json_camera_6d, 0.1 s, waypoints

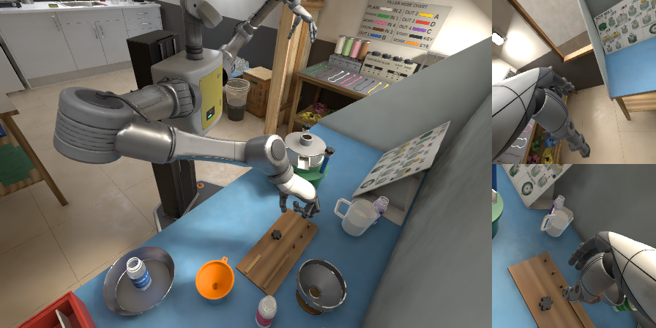R 144 135 680, -7 76 65, 98 18 -10, 44, tips 14 21 134, 26 81 136, 7 81 135, -11 43 71. L 289 -662 1220, -7 76 65, -95 -25 19, 104, tips 9 10 133, 25 -112 135, 7 -113 135, -11 -113 131. Base. Camera 1464, 7 -76 -65
{"right": {"position": [0.144, 0.135, 0.680], "rotation": [0.192, -0.625, 0.757, 0.979, 0.175, -0.103], "gripper": 0.044, "thumb": [0.014, 0.021, 0.134], "index": [0.026, 0.081, 0.136], "middle": [0.007, 0.081, 0.135], "ring": [-0.011, 0.043, 0.071]}, "left": {"position": [0.289, -0.662, 1.220], "rotation": [-0.301, 0.600, -0.741, -0.951, -0.246, 0.187], "gripper": 0.104, "thumb": [0.009, 0.010, 0.133], "index": [0.025, -0.112, 0.135], "middle": [0.007, -0.113, 0.135], "ring": [-0.011, -0.113, 0.131]}, "base": [0.000, 0.000, 0.000]}

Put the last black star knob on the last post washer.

{"right": {"position": [0.121, 0.171, 0.697], "rotation": [-0.068, -0.649, 0.757, 0.995, 0.008, 0.096], "gripper": 0.043, "thumb": [0.014, 0.022, 0.134], "index": [0.026, 0.081, 0.136], "middle": [0.007, 0.079, 0.135], "ring": [-0.011, 0.044, 0.071]}, "left": {"position": [0.290, -0.662, 1.221], "rotation": [-0.301, 0.602, -0.740, -0.951, -0.246, 0.188], "gripper": 0.104, "thumb": [0.009, 0.010, 0.133], "index": [0.025, -0.112, 0.135], "middle": [0.007, -0.113, 0.135], "ring": [-0.011, -0.113, 0.131]}, "base": [0.000, -0.001, 0.000]}
